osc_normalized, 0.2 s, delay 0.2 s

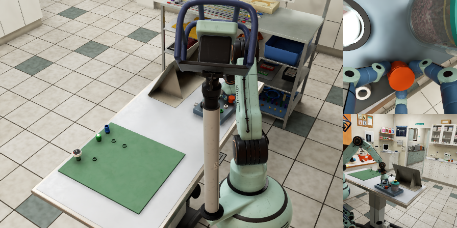R 441 -283 58, 15 -26 -95, -52 -84 15, 31, tips 0 -23 146, 20 11 147, -20 14 147. Base. Camera -721 733 1225, 67 -37 -64, -49 -87 0

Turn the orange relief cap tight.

[0.002, -0.004, 0.003, -0.002, -0.001, -0.594, 0.78, 0.000, 0.000, 0.000, 0.000, 0.000, 0.000, 0.000, 0.000, 0.000, 0.000, 0.000, 0.000]
